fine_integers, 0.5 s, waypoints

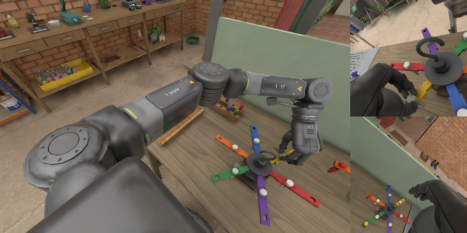R 416 -287 510, 0 0 -100, 100 0 0, 96, tips 15 -12 123, 21 106 124, 4 106 125, -13 107 122, -28 104 102. L 473 -49 128, -1 -1 -100, 74 67 -2, 9, tips 16 -34 124, 24 -57 126, 6 -59 125, -10 -43 56, -22 -42 51. Base. Head 45 48. Camera 59 54 588, 45 47 -75, 71 -71 -2
41563,-28715,50970,22211,22191,6,9600,1496,-1203,12306,2111,10564,12424,395,10633,12532,-1254,10668,12163,-2815,10436,10223,47277,-4888,12766,-12715,-28696,262,906,1577,-3413,12427,2400,-5692,12560,554,-5946,12522,-1002,-4340,5558,-2181,-4199,5075,0,0,0,7859,8387

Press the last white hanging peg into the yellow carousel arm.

41563,-28724,50943,22252,22234,-2,9600,1492,-1201,12307,2112,10562,12425,393,10631,12533,-1256,10666,12164,-2816,10434,10224,47528,-5081,12348,-12711,-28711,290,1247,1576,-3275,12439,2389,-5901,12573,560,-6153,12553,-1043,-4301,5555,-2125,-4157,5105,1,-3,-3,7839,8381
